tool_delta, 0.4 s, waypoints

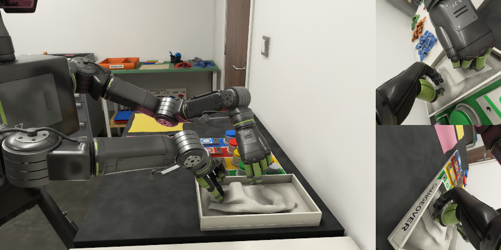R 75 461 602, 51 86 -10, -4 14 99, 12, tips 15 33 125, 24 60 125, 6 61 125, -10 40 66, -21 39 60. L 175 420 632, 28 95 11, -4 -10 99, 12, tips 15 -33 124, 24 -60 125, 6 -61 126, -10 -40 66, -22 -39 59. Base. Camera 494, -1 38 92, 100 2 0

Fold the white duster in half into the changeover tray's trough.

R501500501500500500501t500501499i501503501m500500500r500500500l500500500 L512498526500504500500t500500500i500500500m500500500l500500500 B500500500
